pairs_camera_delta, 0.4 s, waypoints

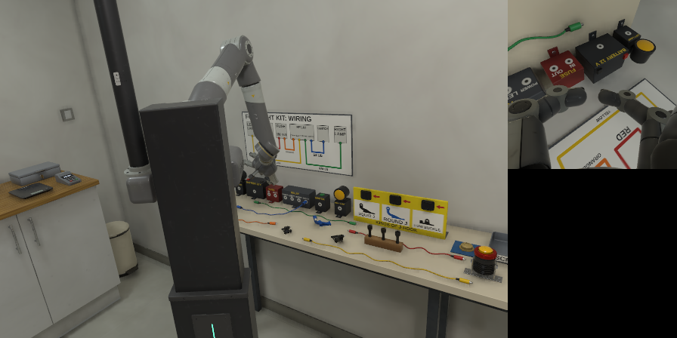R 49 34 1721, -2 42 91, -68 -67 30, 15, tips 0 -20 158, 30 124 157, 0 18 160, -30 123 158. Base. Camera 733, -10 -94 -31

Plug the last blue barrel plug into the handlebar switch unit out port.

position x=-54 y=+34 z=+7 rotation rx=-3.9 ry=-29.6 rz=-26.7 grip=+1 thumb thumb_x=+0 thumb_y=+0 thumb_z=+0 index index_x=+0 index_y=+0 index_z=+0 middle middle_x=+0 middle_y=+0 middle_z=+0 ring ring_x=+0 ring_y=+1 ring_z=-1 | base forward=+0 left=+0 turn_left=+0.0
